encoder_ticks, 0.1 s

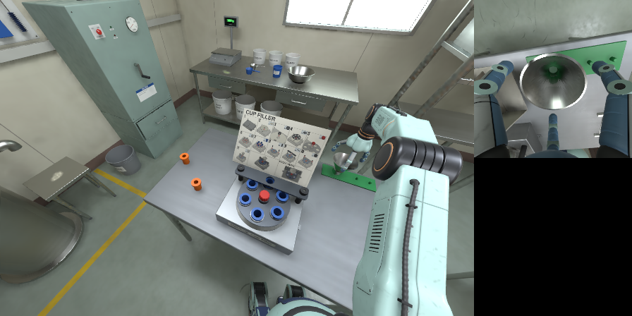R joints 25 54 46 4 71 124, 598 -284 119, 0 0 -100, -87 -50 0, 135, tips 0 -76 147, 65 38 147, -65 38 147. Torso joints 260. Base. Camera 52 216 706, 66 5 -75, 7 -100 0
2331,2666,2575,2090,2860,3460,135,0,-76,147,65,38,147,-65,38,147,260,0,0,2048

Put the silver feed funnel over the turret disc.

2330,2676,2592,2091,2833,3459,135,0,-75,147,65,38,147,-66,38,146,260,0,0,2048
